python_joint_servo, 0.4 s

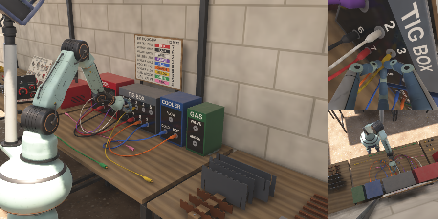R joints -24 31 112 42 -34 33, 612 193 155, 85 0 -53, 27 -86 43, 7, tips 0 -13 145, 9 5 145, -11 7 146. Torso joints 276. Base. Camera -507 -1253 782, 66 67 -33, 71 -70 1
arm.servo_j([-0.428, 0.548, 1.952, 0.736, -0.598, 0.579])
arm.gripper.move(0.007)
arm.move_thumb(0.000, -0.013, 0.145)
arm.move_index(0.009, 0.005, 0.145)
arm.move_middle(-0.011, 0.007, 0.146)
torso.move(0.276)
base.move(0.000, 0.000, 0.000)

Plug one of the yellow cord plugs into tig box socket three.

arm.servo_j([-0.417, 0.544, 1.893, 0.864, -0.498, 0.436])
arm.gripper.move(0.000)
arm.move_thumb(-0.001, -0.005, 0.141)
arm.move_index(0.009, 0.004, 0.145)
arm.move_middle(-0.002, -0.003, 0.140)
